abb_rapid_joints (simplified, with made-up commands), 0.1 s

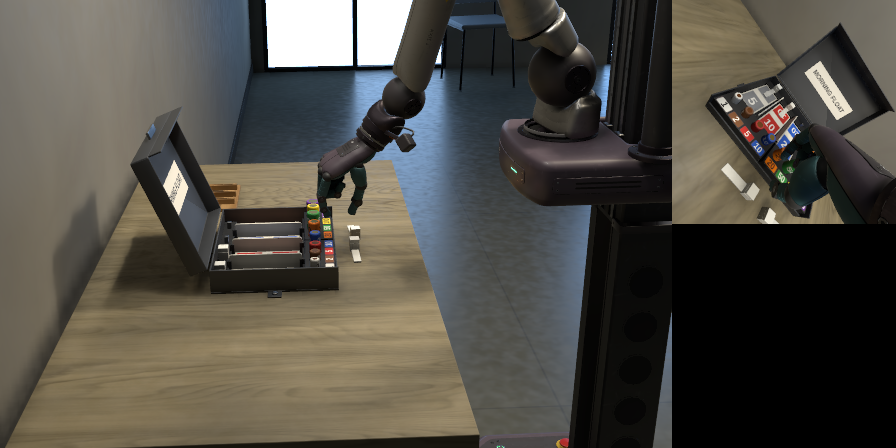R joints -13 33 -19 133 157 26 -171, 451 -14 86, 5 -16 -99, 98 22 1, 19, tips 15 23 124, 15 70 125, 6 44 74, -10 40 66, -21 39 59. Torso joints 757. Base. Camera 529 1523 671, -4 -93 -37, -100 5 -1
MoveAbsJ [-13.2,33.4,-19.0,133.3,157.1,26.4,-170.8], v10, fine, tool0;
g_MoveTo 18.7;
Set_thumb [15.2,23.3,124.4];
Set_index [15.3,70.4,125.4];
Set_middle [6.2,43.7,73.8];
Set_ring [-10.0,40.4,65.7];
Set_little [-21.3,39.1,59.2];
Set_torso [757.1];
Set_base [0.0,0.0,0.0];

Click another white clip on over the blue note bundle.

MoveAbsJ [-28.1,41.1,-31.3,136.7,165.8,31.5,-160.9], v600, fine, tool0;
g_MoveTo 18.4;
Set_thumb [15.4,23.2,124.3];
Set_index [15.0,69.7,125.4];
Set_middle [6.1,43.8,73.7];
Set_ring [-10.1,40.3,65.7];
Set_little [-21.1,39.2,59.2];
Set_base [0.1,0.0,0.0];
